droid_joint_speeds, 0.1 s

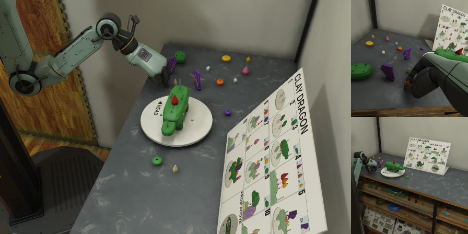R joints 12 -7 132 -12 -86 46, 514 -105 21, 28 20 -94, 57 -82 0, 1, tips 19 40 148, 22 69 150, 8 52 84, -13 49 75. Torso joints 555. Base. Camera 251 -992 715, 24 68 -69, 94 -34 -1

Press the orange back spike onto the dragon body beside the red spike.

[0.02, 0.08, 0.11, 0.01, -0.18, -0.05, 1.00, 0.000, 0.000, 0.000, 0.000, 0.000, 0.000, 0.000, 0.000, -0.011, 0.000, 0.005, -0.019, 0.000, 0.000, 0.000, 0.00]
